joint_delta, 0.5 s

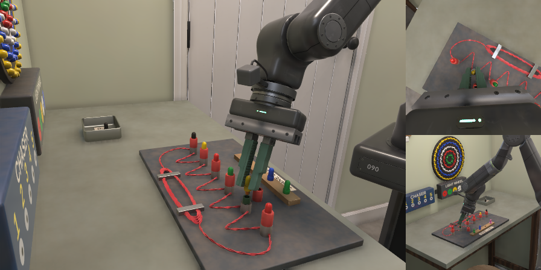R joints 10 40 90 19 28 144, 604 -124 69, 42 8 -91, 19 -98 0, 11. Torso joints 434. Base. Camera 983 146 318, -66 -66 -36, -71 70 3

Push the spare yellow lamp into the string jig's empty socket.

R501508500505493494489
